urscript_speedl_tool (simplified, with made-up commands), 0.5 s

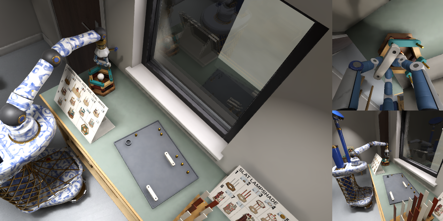R -245 1242 1150, 0 100 1, -23 1 -97, 22, tips 0 -22 146, 14 10 145, -14 11 145. Base. Camera 1423, 13 83 54, 99 -15 0

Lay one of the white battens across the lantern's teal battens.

speedl(in_tool([0.000, -0.005, 0.015, 0.00, 0.00, 0.03]), a=5)
rq_move(242)
set_thumb([0.000, 0.000, 0.000])
set_index([0.000, 0.000, 0.000])
set_middle([0.000, 0.000, 0.000])
set_base([0.000, -0.001, 0.000])
